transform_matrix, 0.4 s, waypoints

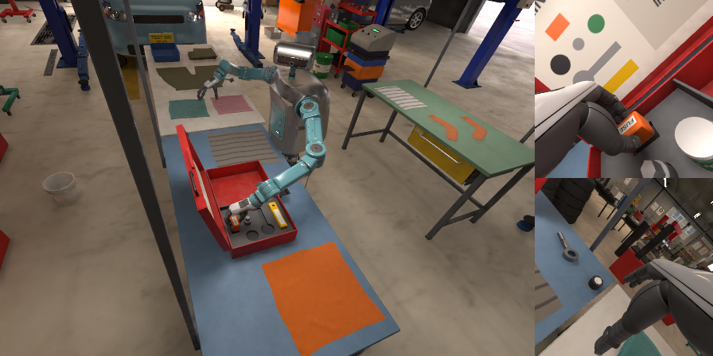R 500 -290 218, 17 5 -98, 95 26 18, 96, tips 15 -12 123, 21 106 124, 4 106 125. L 593 603 103, 20 0 -98, -98 0 -20, 28, tips 15 -21 124, 21 -65 125, 3 -65 125. Base. Camera 795 1274 1030, -33 -65 -68, -93 37 9
right matrix: -0.260 0.951 0.170 0.500 0.966 0.256 0.046 -0.290 0.000 0.176 -0.984 0.218; gripper: 0.096; thumb: 0.015 -0.012 0.123; index: 0.021 0.106 0.124; middle: 0.004 0.106 0.125
left matrix: -0.005 -0.979 0.204 0.593 -1.000 0.004 -0.003 0.603 0.002 -0.204 -0.979 0.103; gripper: 0.028; thumb: 0.015 -0.021 0.124; index: 0.021 -0.065 0.125; middle: 0.003 -0.065 0.125
base: 0.000 0.000 0.000

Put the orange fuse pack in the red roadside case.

right matrix: -0.260 0.950 0.171 0.500 0.965 0.256 0.046 -0.290 0.000 0.177 -0.984 0.218
left matrix: -0.007 -0.965 0.263 0.594 -0.997 0.028 0.078 0.602 -0.082 -0.262 -0.962 0.100; gripper: 0.014; thumb: 0.018 -0.052 0.115; index: 0.020 -0.046 0.118; middle: 0.004 -0.056 0.122
